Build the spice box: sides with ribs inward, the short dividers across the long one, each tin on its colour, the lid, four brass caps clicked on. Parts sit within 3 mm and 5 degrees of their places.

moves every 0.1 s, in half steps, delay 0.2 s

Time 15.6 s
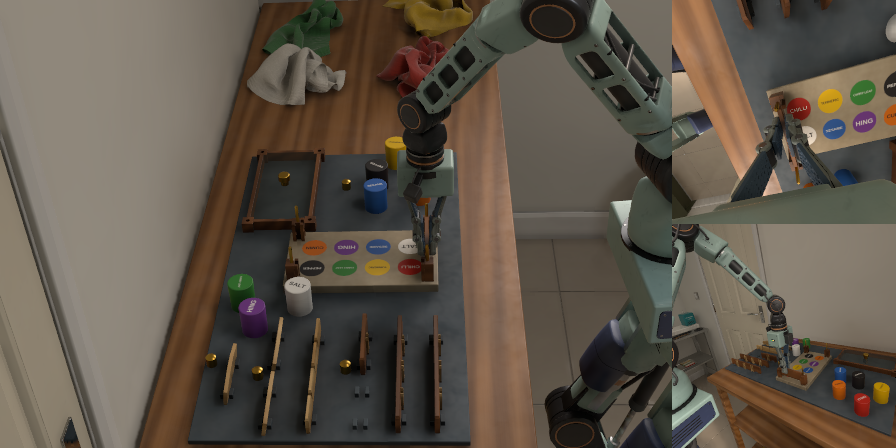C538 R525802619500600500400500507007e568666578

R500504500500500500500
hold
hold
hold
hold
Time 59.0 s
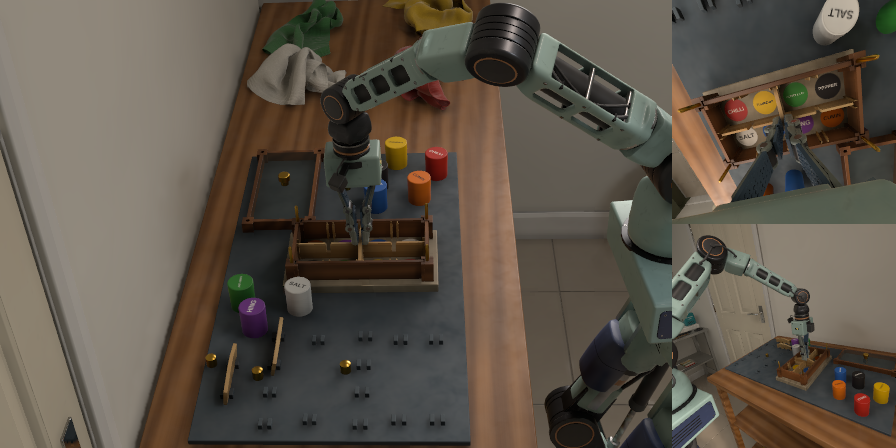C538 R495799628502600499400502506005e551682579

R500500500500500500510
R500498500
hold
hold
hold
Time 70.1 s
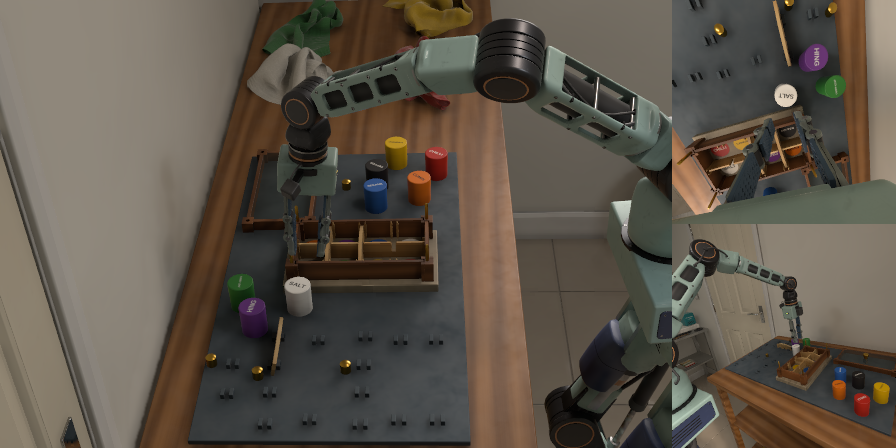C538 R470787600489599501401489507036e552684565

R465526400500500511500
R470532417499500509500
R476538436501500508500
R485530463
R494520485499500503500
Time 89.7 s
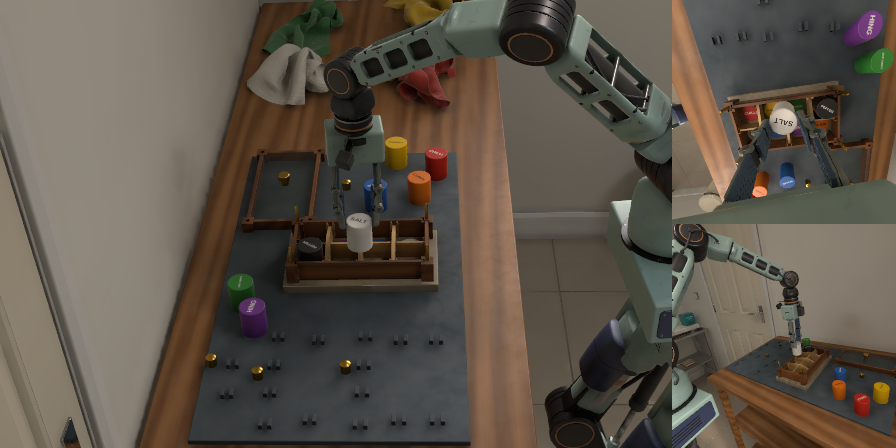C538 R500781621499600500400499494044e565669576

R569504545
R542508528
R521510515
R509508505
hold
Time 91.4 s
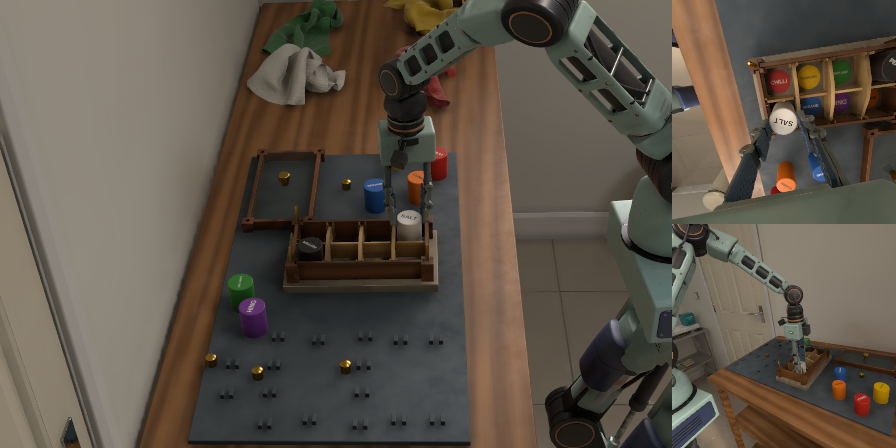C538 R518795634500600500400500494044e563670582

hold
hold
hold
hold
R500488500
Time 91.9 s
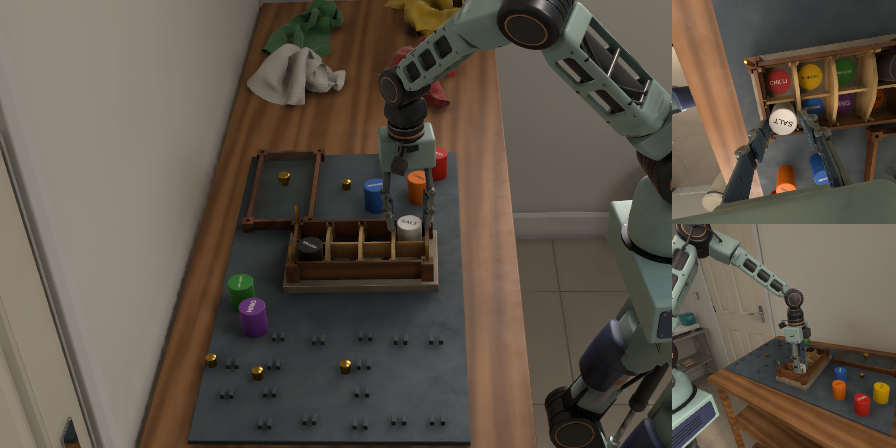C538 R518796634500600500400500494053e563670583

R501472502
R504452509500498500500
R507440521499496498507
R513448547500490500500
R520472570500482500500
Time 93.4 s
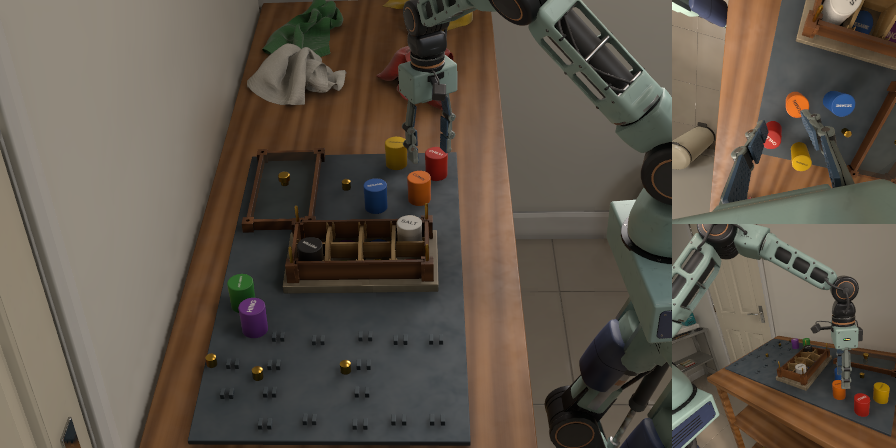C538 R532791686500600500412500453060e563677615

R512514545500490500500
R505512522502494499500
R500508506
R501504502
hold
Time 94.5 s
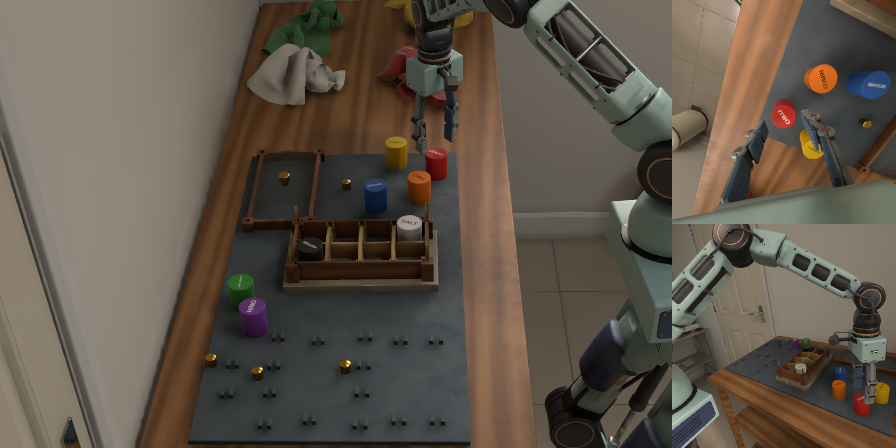C538 R535796697500600500416500445060e562683624

R500518500
hold
hold
R502500499500500500475
hold
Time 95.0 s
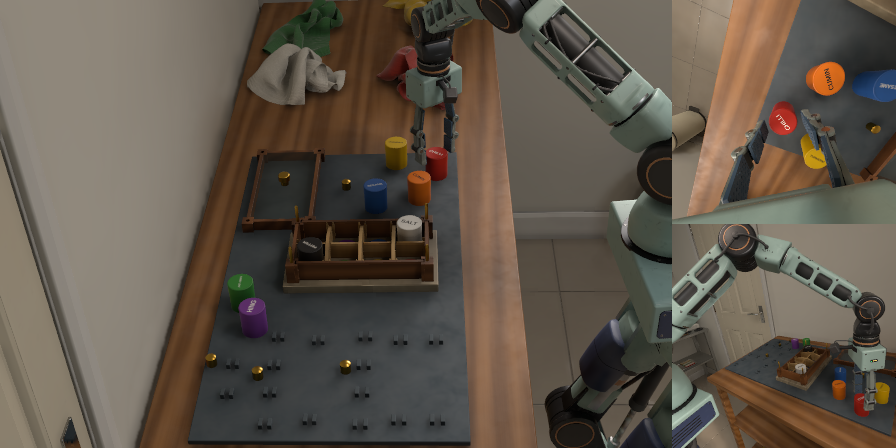C538 R535801697500600500416500445060e561685625

hold
hold
hold
hold
hold
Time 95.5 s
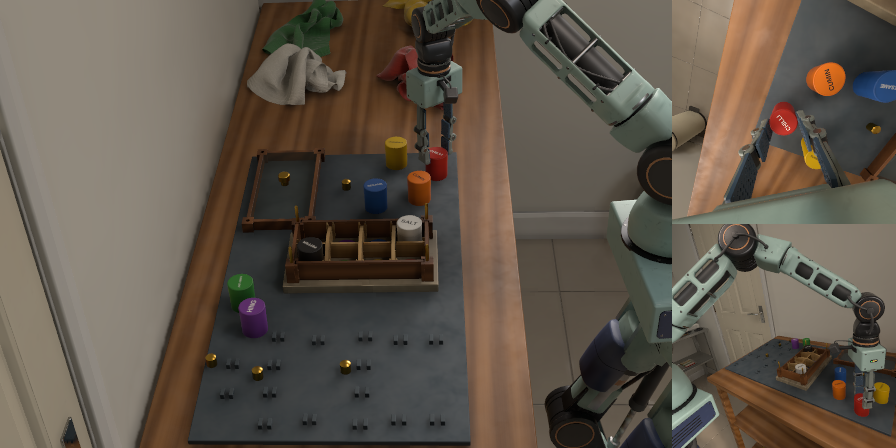C538 R535801697500600500416500445044e561685625

hold
R500486500
R498468496
R494442481
R490428461
R486428434
R482438416
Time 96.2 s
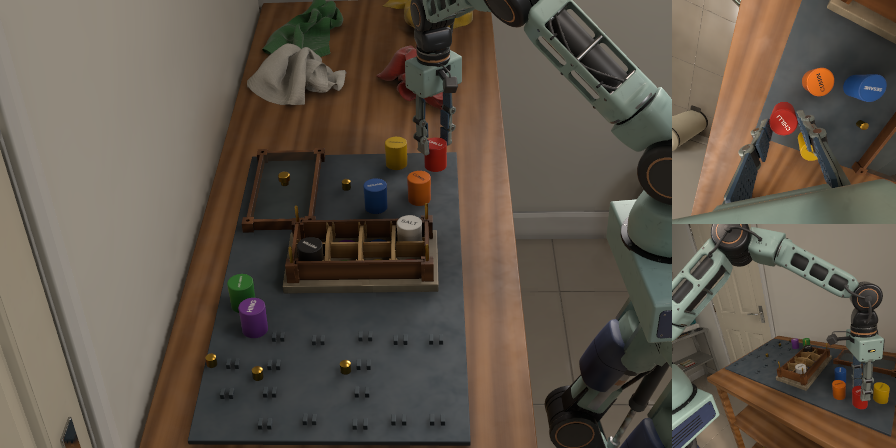C538 R534792694500600501416500445044e563681623

R477452403
R477462397e519460427
R476472395
R475478393
R475482393
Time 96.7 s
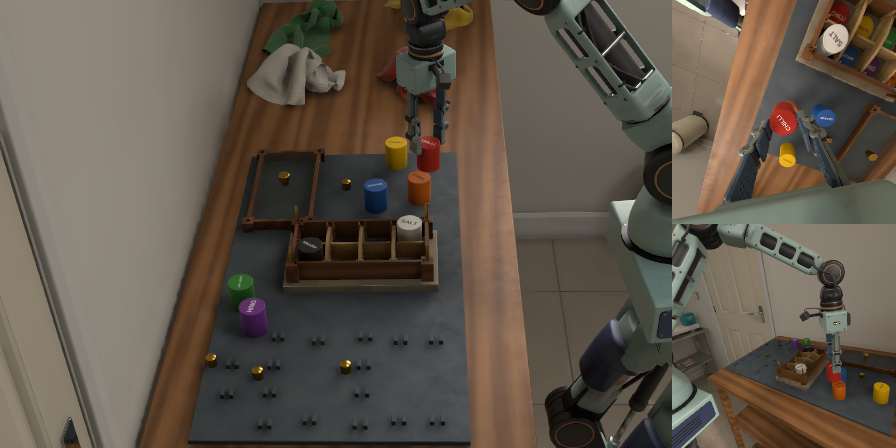C538 R528778667500600501416500445044e570666600

R476484395
R474488392
R474494392
R476504395
R475516398498500501500
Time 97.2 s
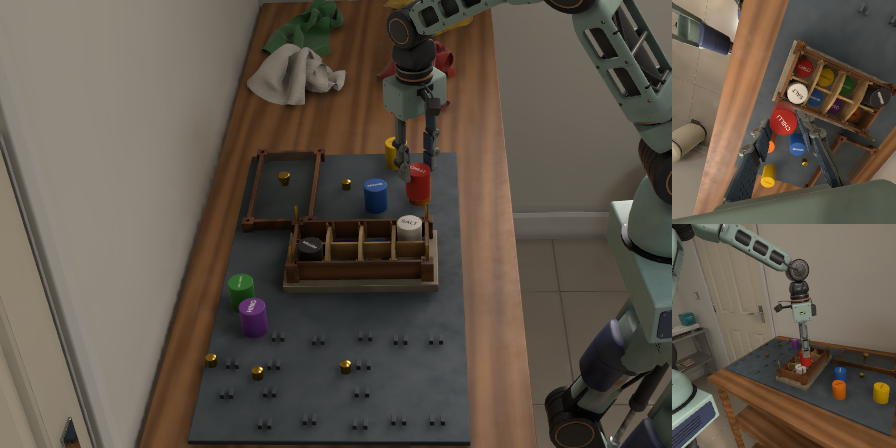C538 R521774638500600501416501445044e578659586

R481532419
R487544443
R492538471
R497526488
R500512500
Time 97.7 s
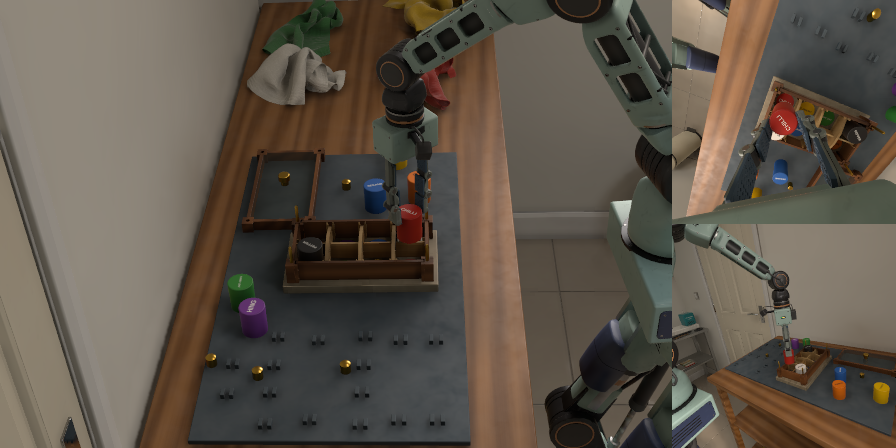C538 R516782619500600501416500445044e577660580

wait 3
R500500500
hold
hold
R500508500
R499518498
R499532498
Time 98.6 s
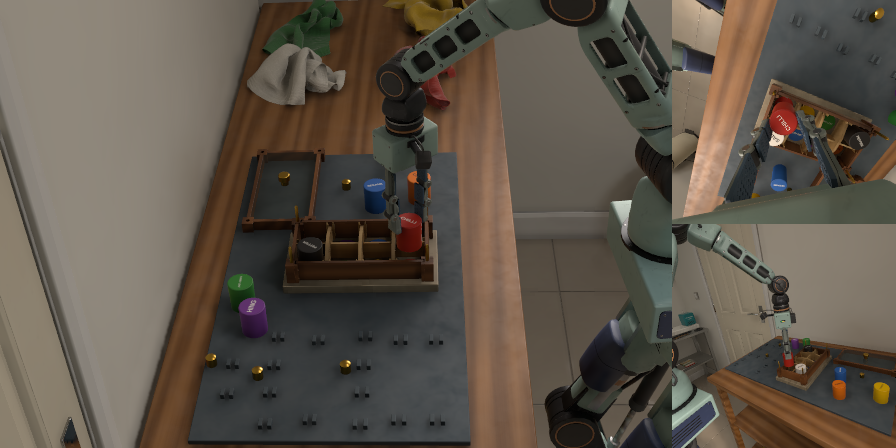C538 R517784619500600500416500445044e576661580

R502540499e474516496
R502540499
R500536500
R498526501
R501516502500500500510
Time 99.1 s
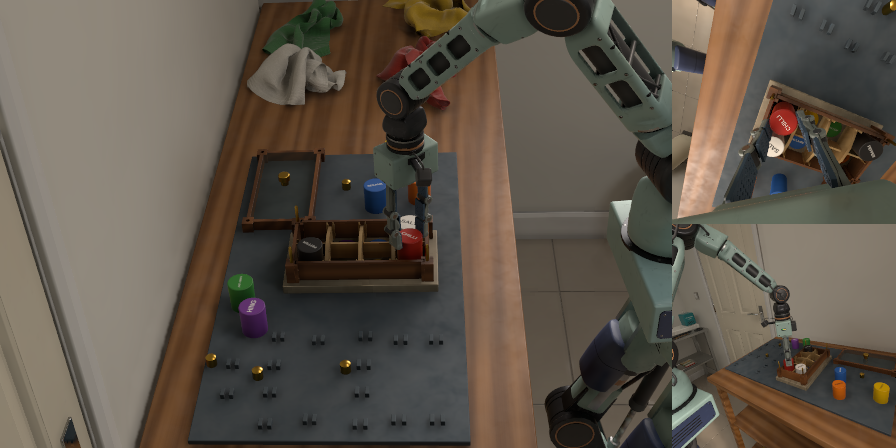C538 R517794618500600500416500445044e570665580

R500506500500500500509
hold
hold
R500502500
hold
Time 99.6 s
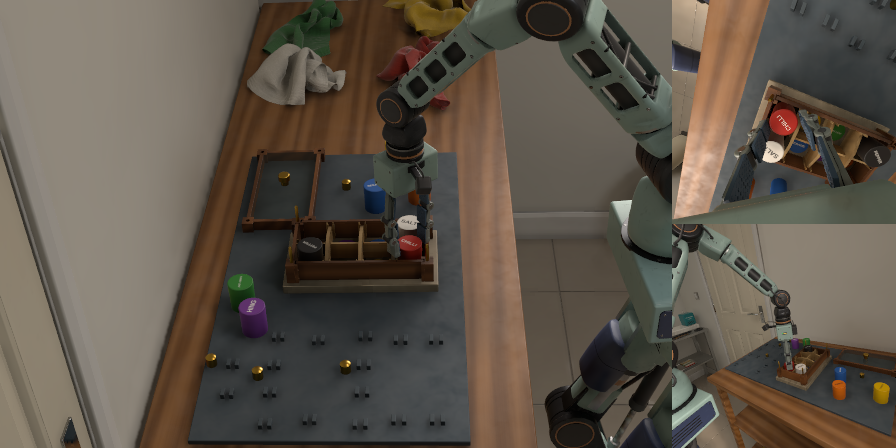C538 R517796618500600500416500445053e568666580

hold
hold
R500484500
R501468502500500500507
R500454520500498500500
R500452546500494500500
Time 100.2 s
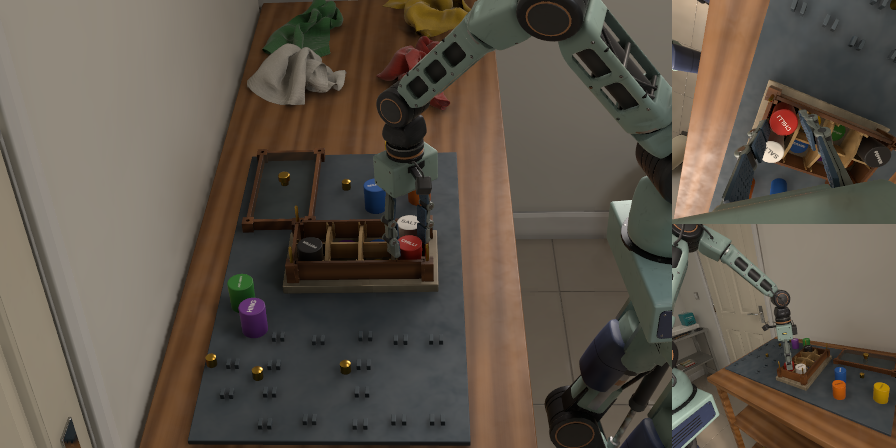C538 R516794619500600500416500445053e570664580

R499462576500490500500
R499478600500488500500
R498498609500488500500
R498506614500486500500
R499510611500486500500
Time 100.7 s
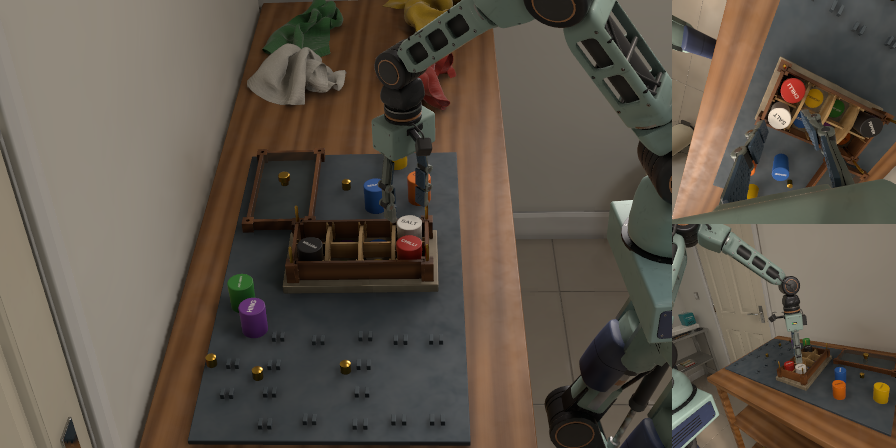C538 R516785633500600500420500440060e571664586

R497512612500486500500
R497512612500486500500
R499512611501486502500
R499510613503486501500
R499510611503486501500
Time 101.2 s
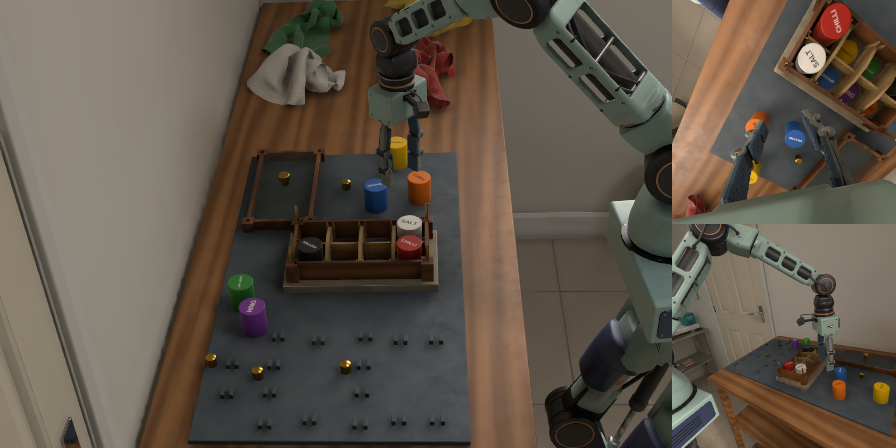C538 R516788664501600499429500430060e562673604

R497512612501486502500e484558572
R498512609501488502500
R497512603503488501500
R498512588503488501500
R499512561
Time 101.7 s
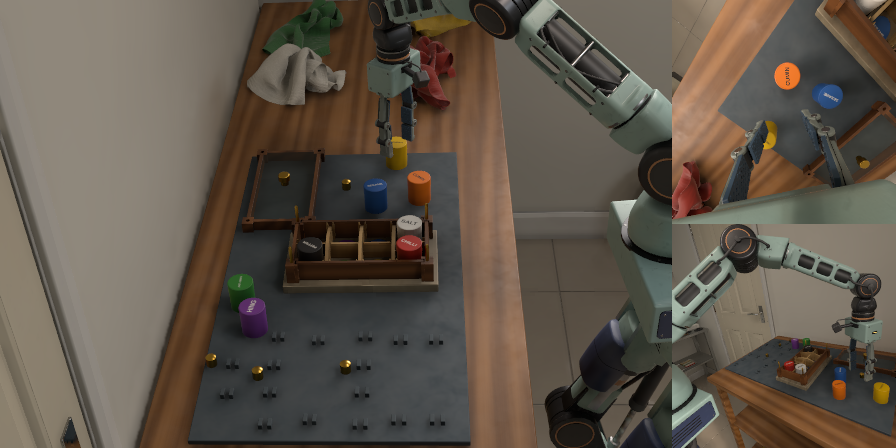C538 R515791697500600499439500421060e558692628

R499514535501496502500
R497508514
R498504505
hold
hold
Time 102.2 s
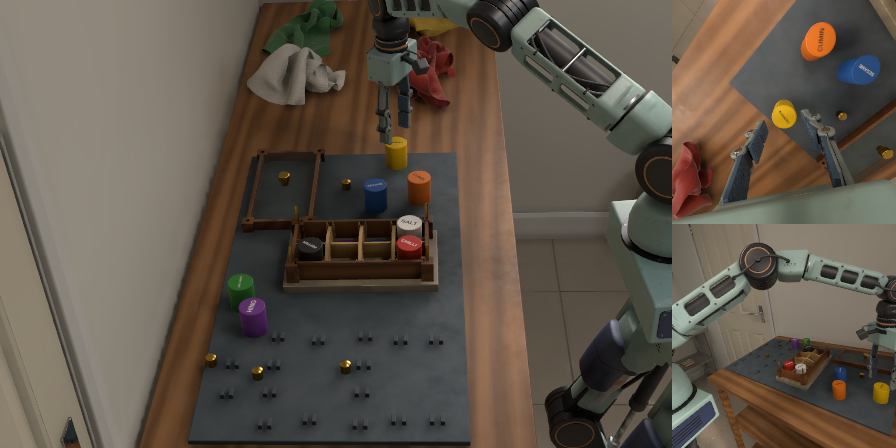C538 R515794708500600499444499417060e558699636

hold
R499512498
R497526499502500499500
R497532499
R500530500
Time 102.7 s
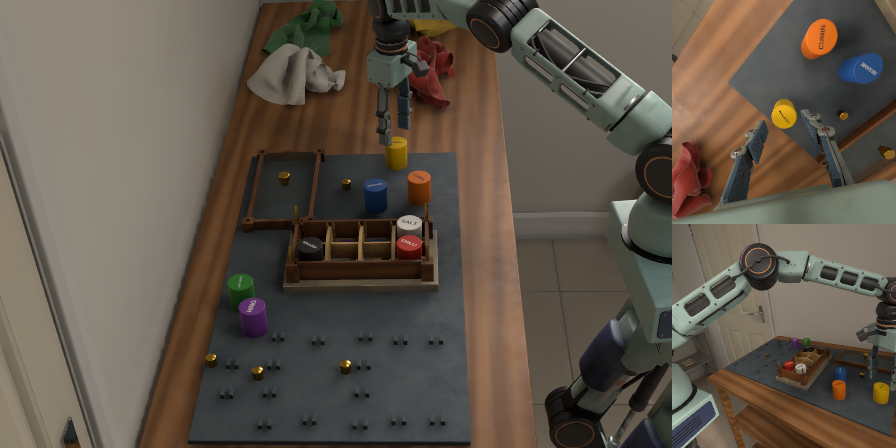C538 R515797708500600500443500418060e558700636

R500518500
hold
hold
R500500500500500500475
hold
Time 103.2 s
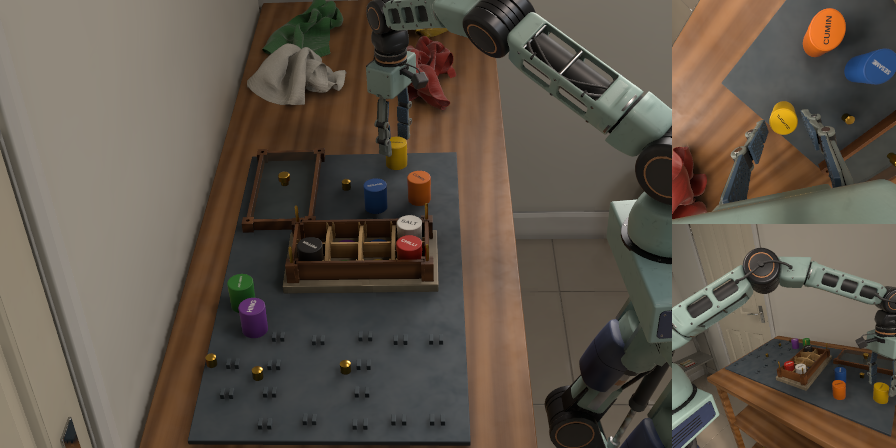C538 R515801708500600501443500418060e557702636

hold
hold
hold
hold
hold
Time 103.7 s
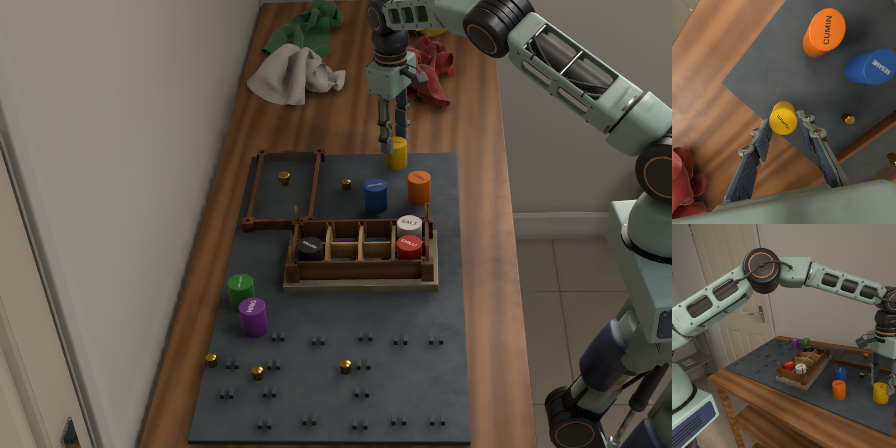C538 R515801708500600500443500418044e557702636

hold
R499486498
R500468494
R497446473
R493436447
R488440418500500500500
R485456402
R483472392
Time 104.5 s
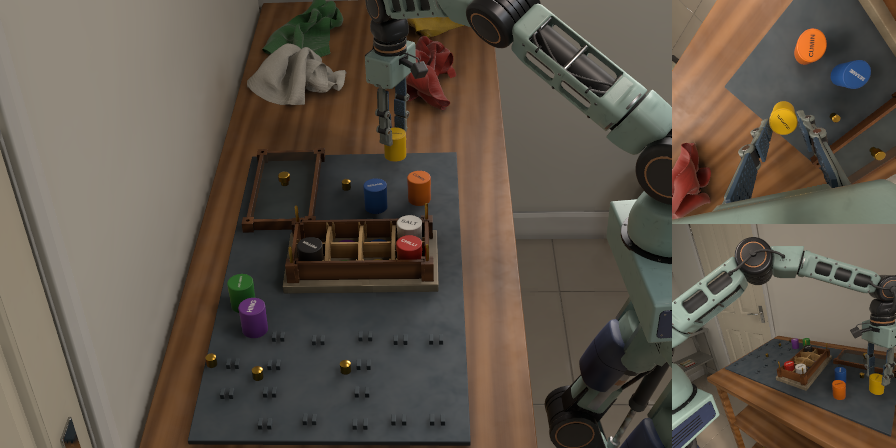C538 R514791703499600501443500418044e558693631

R483482392
R484490390e504460427
R483494388
R483494386
R482494388
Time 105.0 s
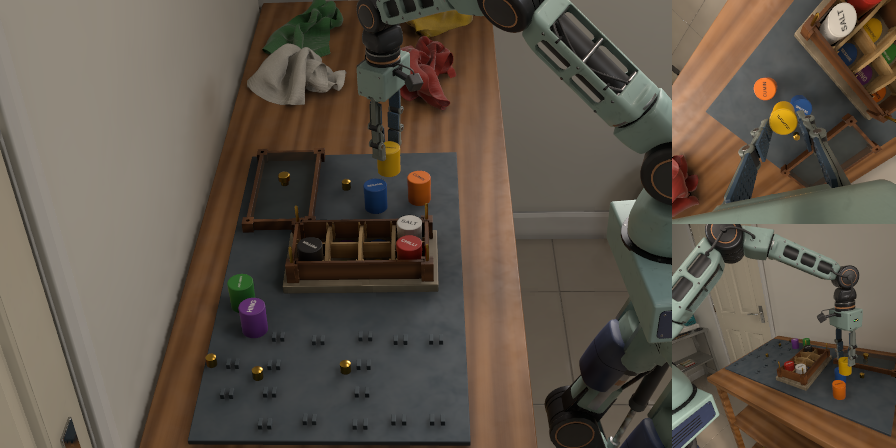C538 R509784675499600501443500418044e560678610

R482496390
R484498390
R484498390
R482496390
R484498405
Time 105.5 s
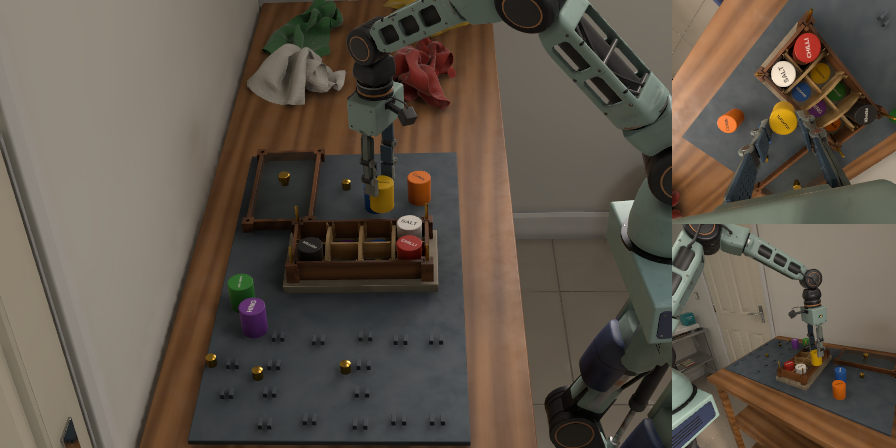C538 R504783641500600501443501418044e565668590

R488502420
R492506449
R495508472
R498506490
hold
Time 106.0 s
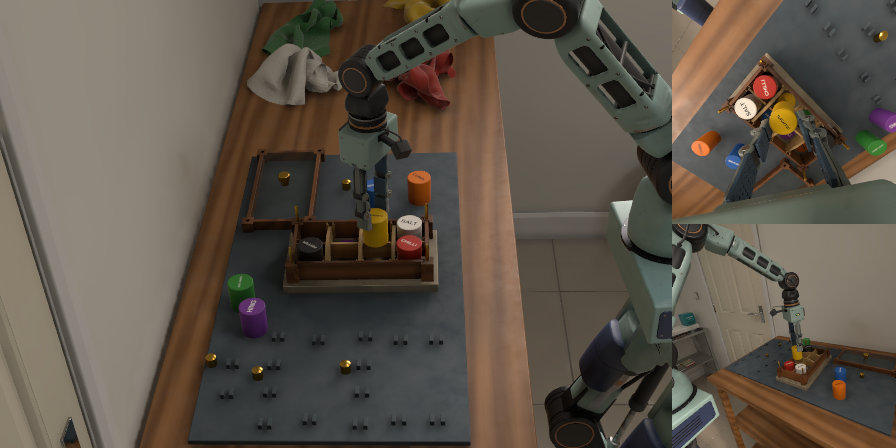C538 R501783620500600501443501418044e567667583

R500502500
hold
hold
hold
hold
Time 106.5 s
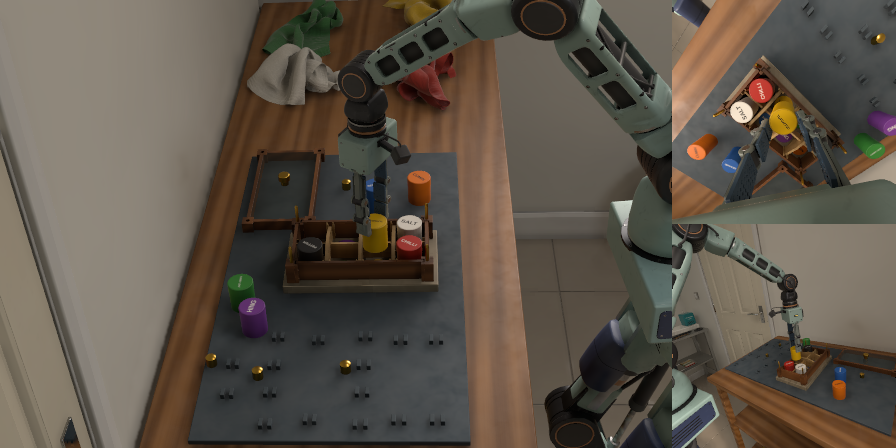C538 R501784619500600500443500418044e567667583

hold
R502508499
R502518499
R502530499
R500540500
R500542500
R500538500e480516498
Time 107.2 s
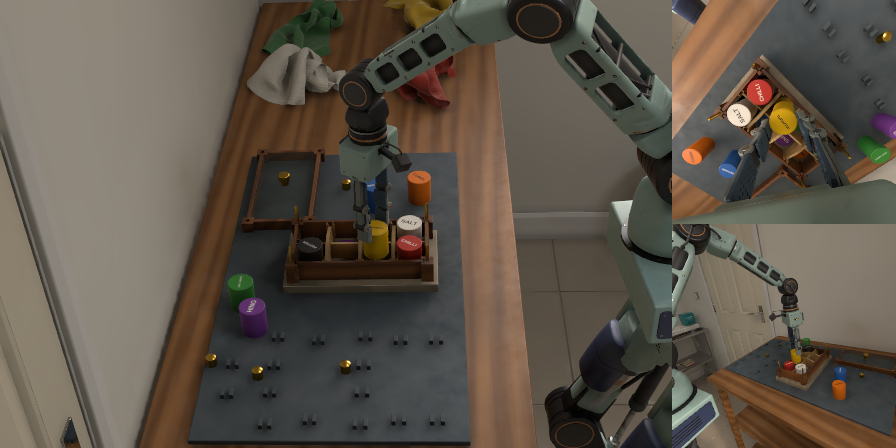C538 R501789619500600500443500418044e565668583

R500526500e484512498
R500516500500500500510e491508499
R500506500498500501509
R500502500
hold
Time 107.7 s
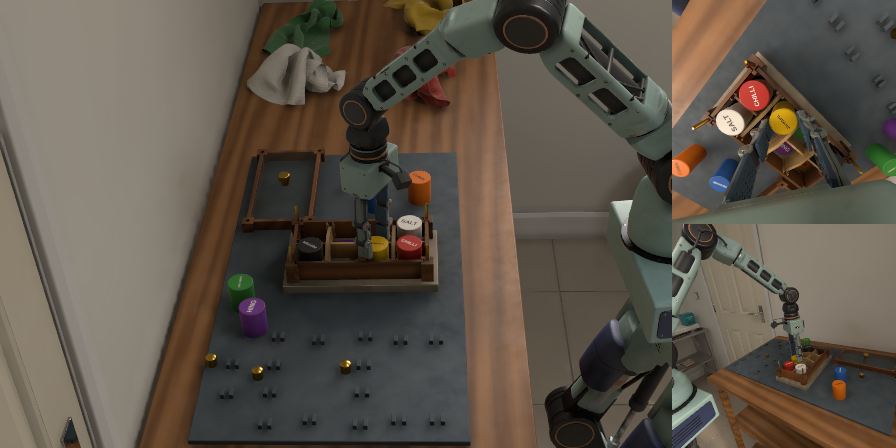C538 R501797619500600500443500418050e561672583

hold
hold
R500486500
R497470499502500499507
R483450496503500501500
R460440488502500504500
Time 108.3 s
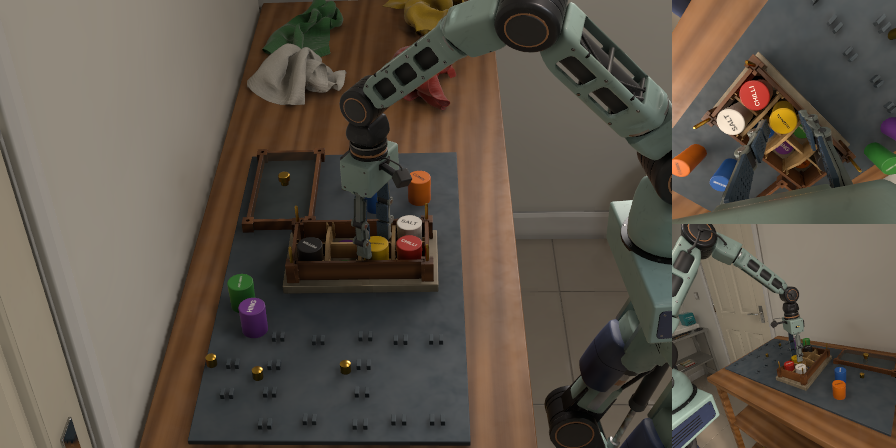C538 R501794619500600500443500418054e562670583

R430452482502500506500
R404470477505500507500
R393490473508500508500
R392500469506500510500
R392506469506500510500
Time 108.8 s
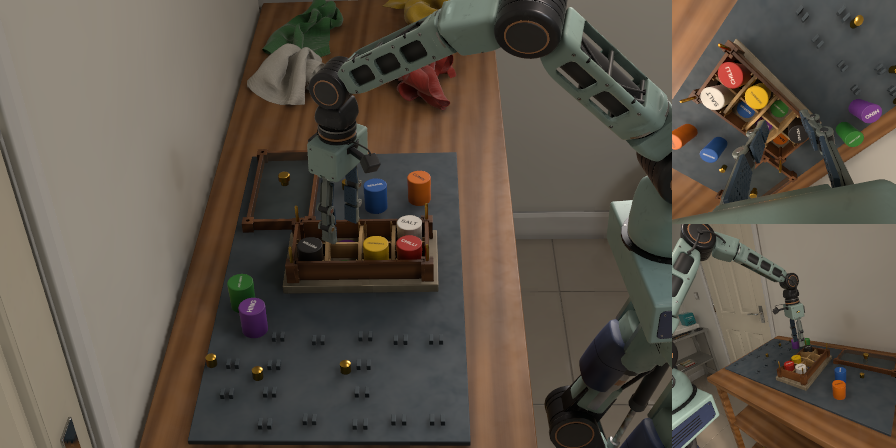C538 R481783614495600504443500418061e558675579

R389510473506500510500
R391514472506500510500
R393518473505500511500
R406530477505500511500
R421540481504500509500
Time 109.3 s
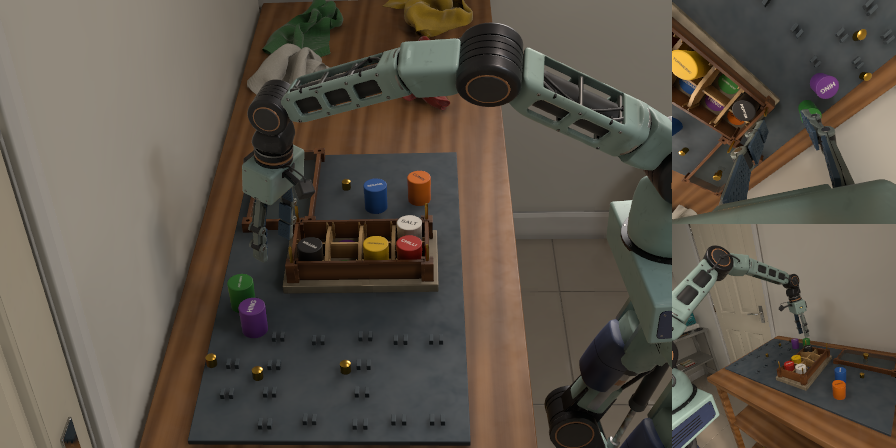C538 R452786606487599509443501418061e543693577

R450538488503500507500
R479528496
R494516500
hold
hold
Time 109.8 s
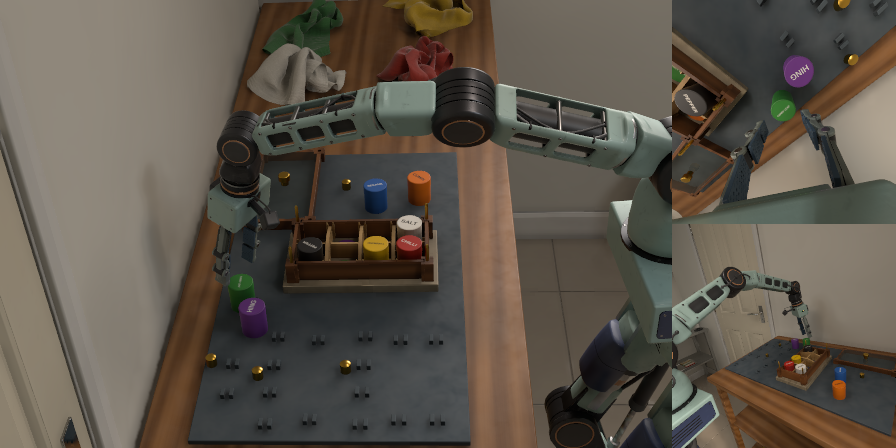C538 R441794603483598512443500418061e537706578

R500500500
hold
hold
R501512497
R503524497
R503532497500498500500
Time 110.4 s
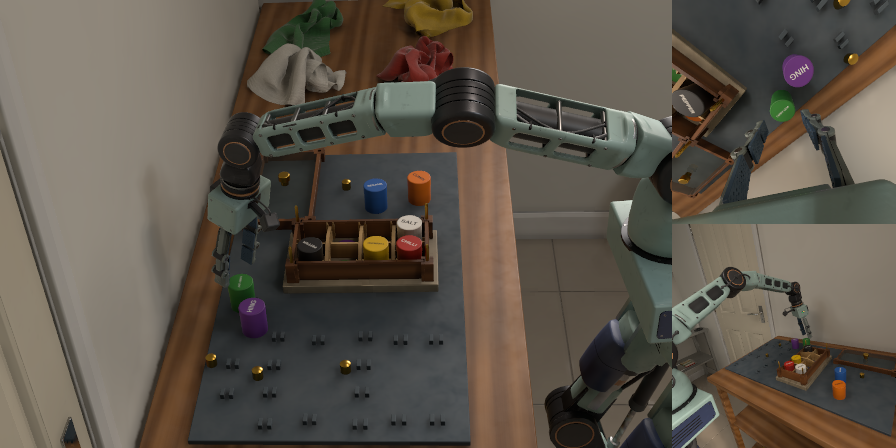C538 R441794603482598512443500418061e537706577

R501528497
R499516498
R500506500
hold
R500500500498500501475
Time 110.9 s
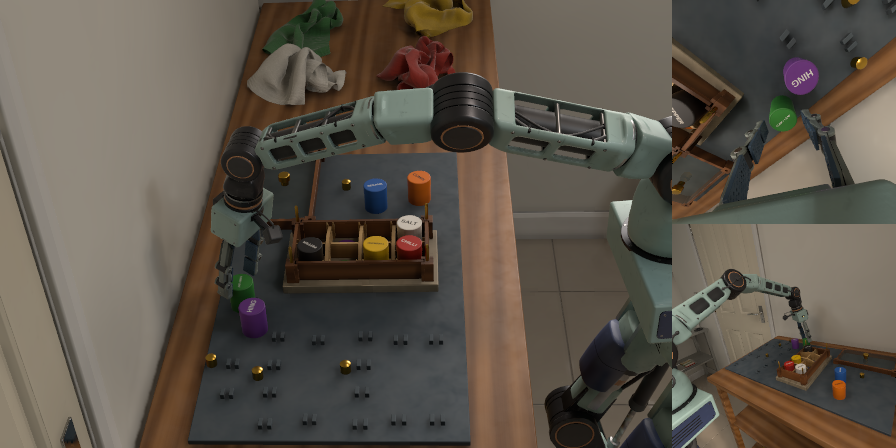C538 R441801602483598511444500417061e536708577

R500500500
hold
hold
hold
hold
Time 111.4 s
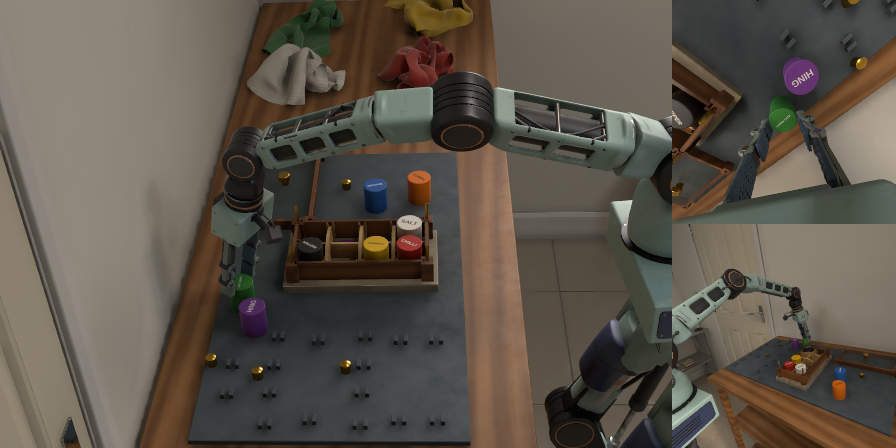C538 R441801603482598511444499417044e537707577

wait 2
R500486500
R503468501
R507438501
R518418506e521454489
R535410511e533434486
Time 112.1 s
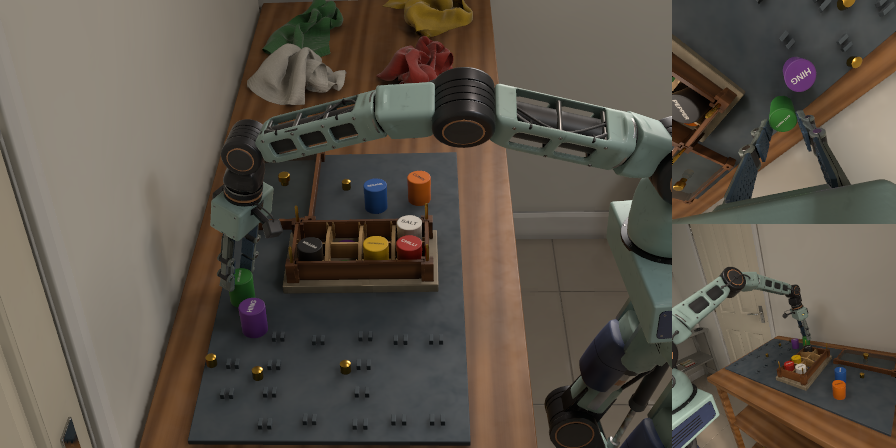C538 R442794603482598511444499417044e538703577

R553414519e546418492
R575432529e559410495
R592456533e564412497
R599480535e565422501
R602494536
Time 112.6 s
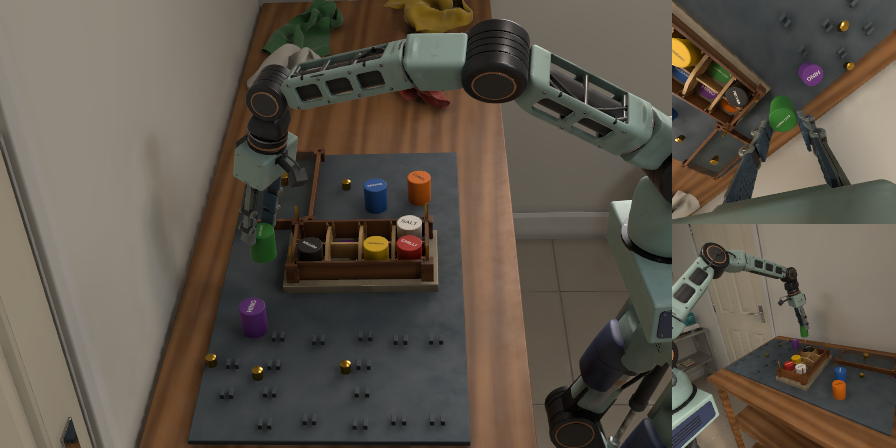C538 R455775608481598511444498417044e548686575

R603510539
R597520535
R577534529
R553544519
R526538511
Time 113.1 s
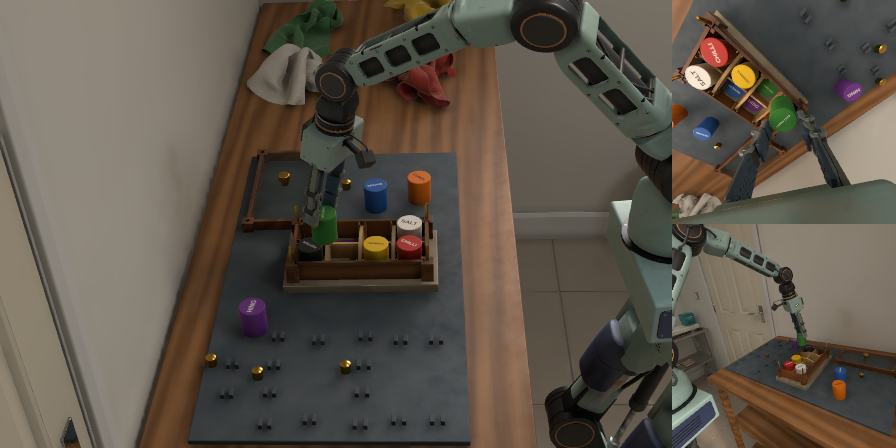C538 R483778618481598511444498417044e567667578

R510522504
R502510499
hold
hold
hold
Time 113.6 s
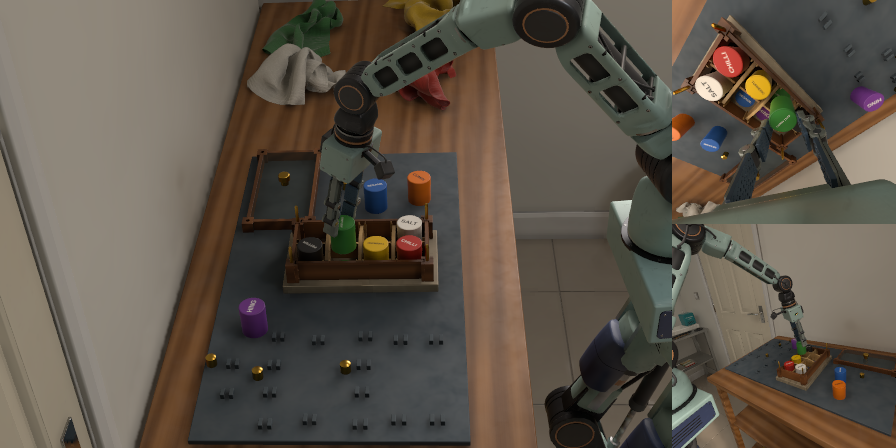C538 R487783619482598511444499417044e566667578

R500500500
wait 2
R499508503
R498516505
R497530503
R500540500
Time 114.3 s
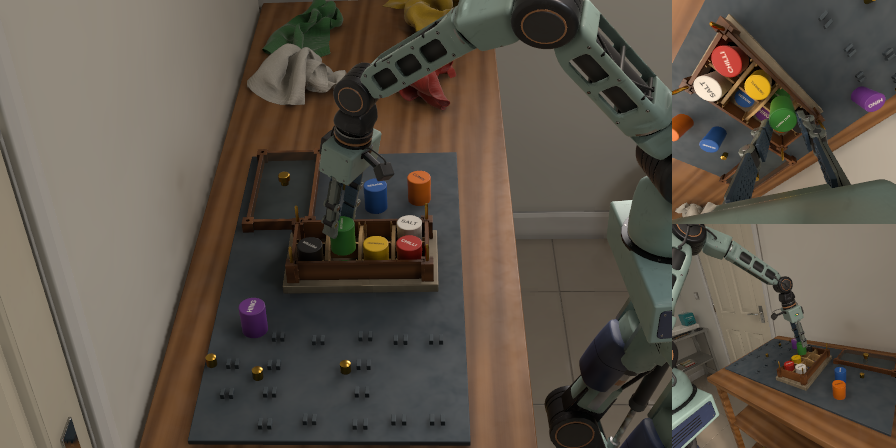C538 R487785620482598511444499417044e565668579

R500542500
R500538500
R500526500
R502516499500500500510
R500506500500500500509
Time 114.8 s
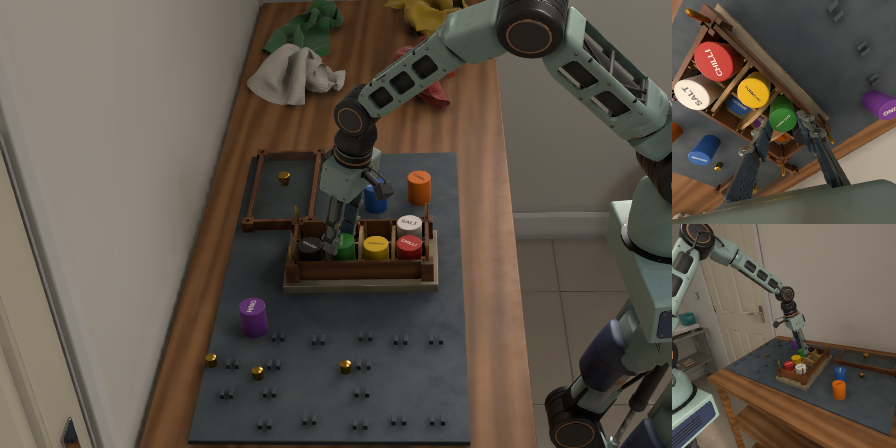C538 R486795620482598511444499417044e560672580

R500502500
hold
hold
hold
R500486500
R497470499
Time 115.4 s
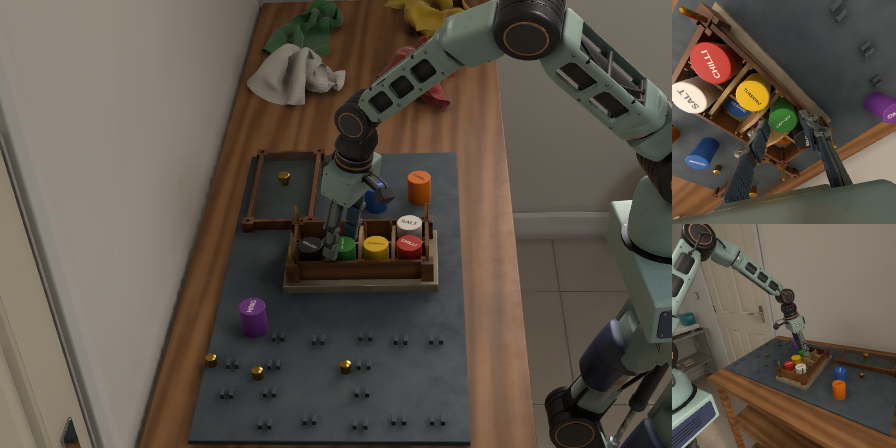C538 R487796620482598511444499417053e560672580

R486458488
R470458474499500498507
R444472454498500496500
R426492438498502494500
R416508429498502494500
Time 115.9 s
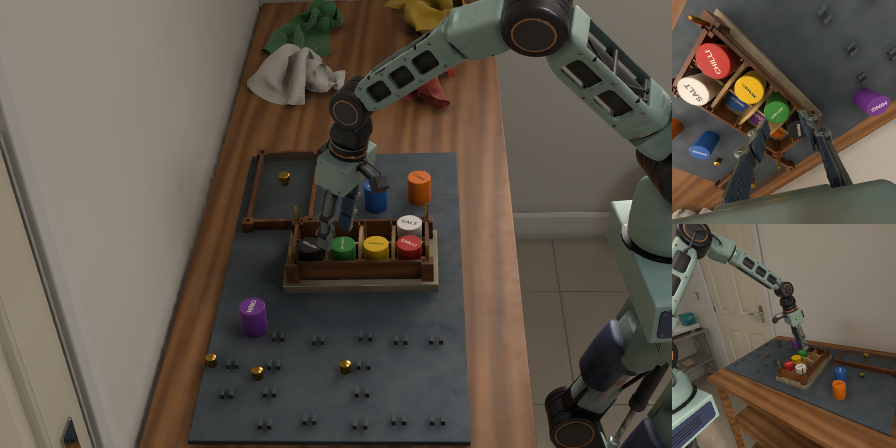C538 R482787616483598511444499417059e561672577

R417514431498500494500
R414516430496500495500
R414516430496500495500
R421516435497498497500
R434514445497498499500
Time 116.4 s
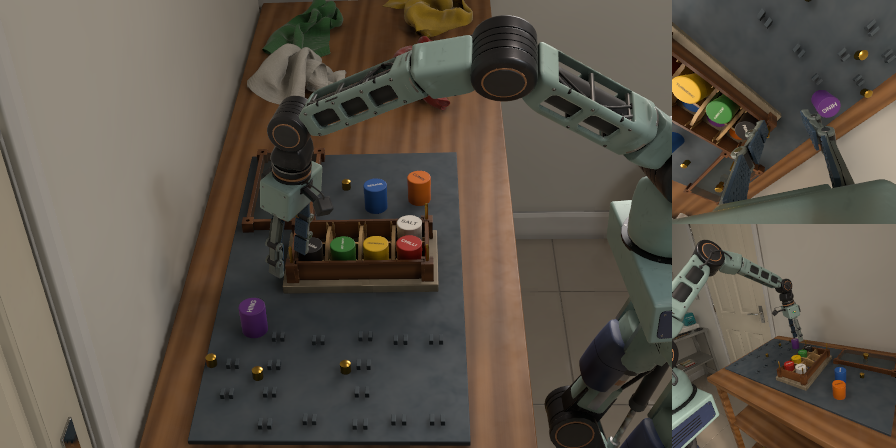C538 R460790597489599508443500418060e546691571

R454514463
R473514481498500501500
R488508492
R495504498
hold
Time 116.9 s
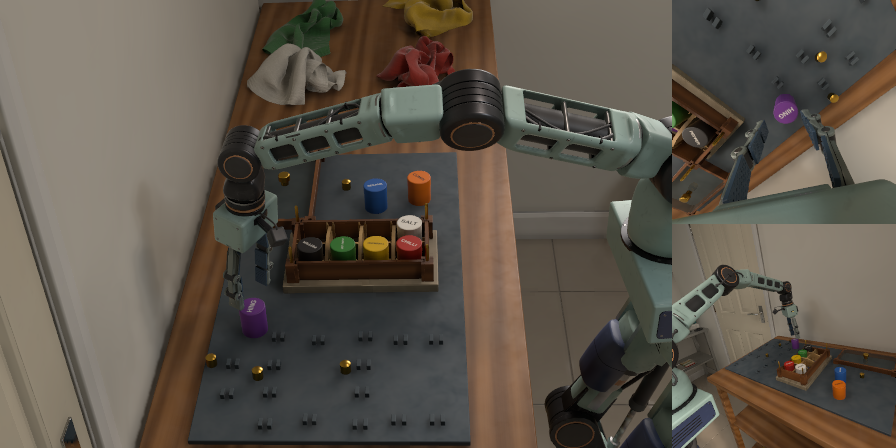C538 R447794587492599507444501417060e539704571

hold
hold
R500500500
R500502500
R501512497498500501500
R503524497
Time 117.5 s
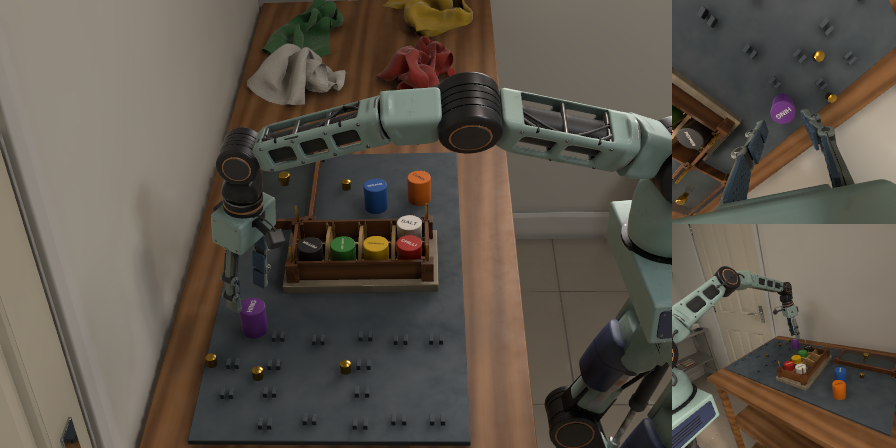C538 R447794587491599506444500417060e538704571

R502530499
R501528497
R500518500
R500506500
hold
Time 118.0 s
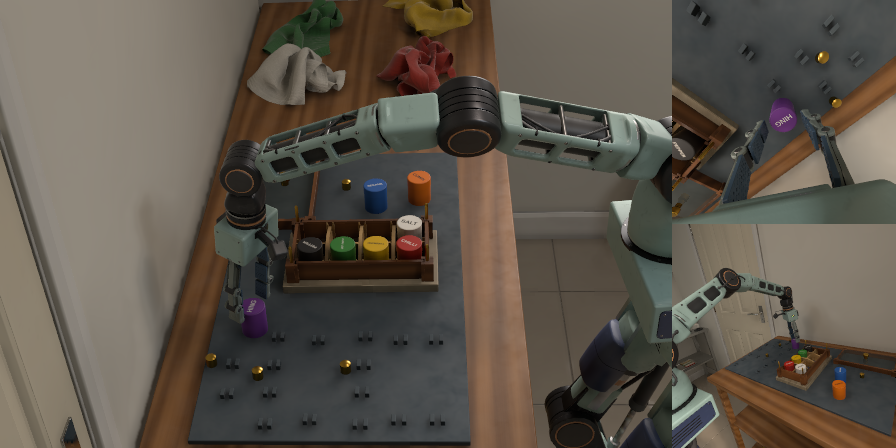C538 R447801586491599505444499417060e538706571

R500500500500500500475
hold
R500500500
hold
hold
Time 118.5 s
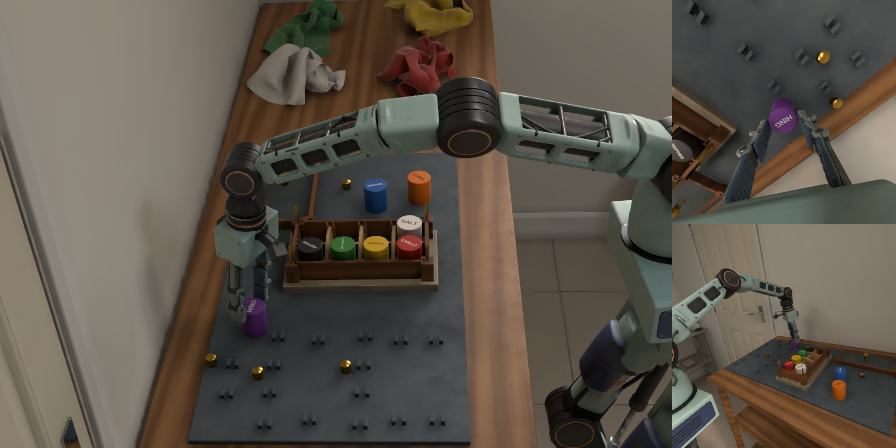C538 R447801586491599505443499418045e538706571

hold
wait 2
R500486500
R501468502
R508438508500502500500
R515418515500504500500e519456499
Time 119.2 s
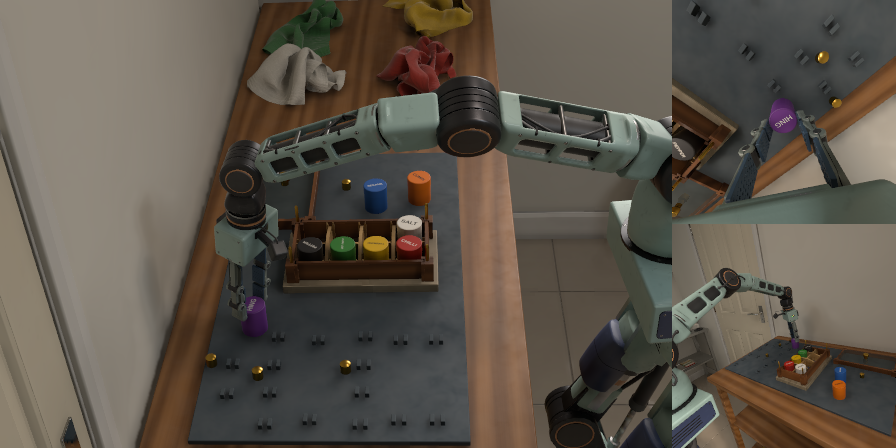C538 R447798586491599505444499417044e538705571

R529410533500508500500
R542420550499512498500
R556434568499516498500
R564456575499518498500
R568474580499518498500
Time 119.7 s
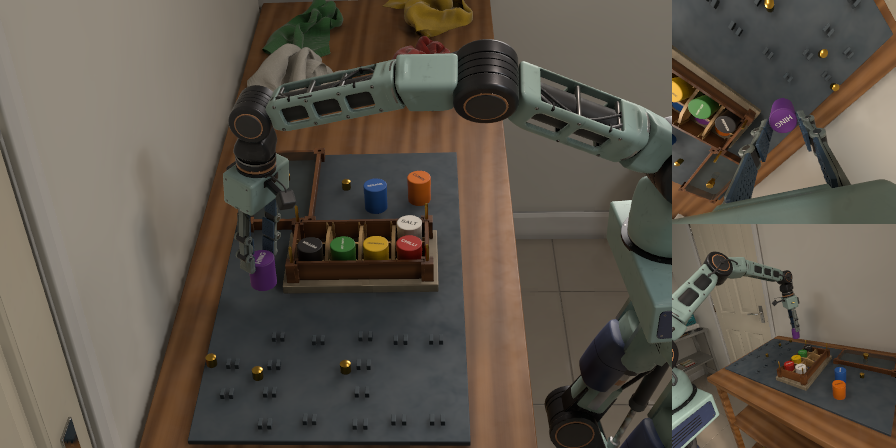C538 R454778595491599506438499422044e544692572

R571488583501518497500
R572496585502520499500
R572502585502520499500
R571510583500520500500
R568520580499518498500
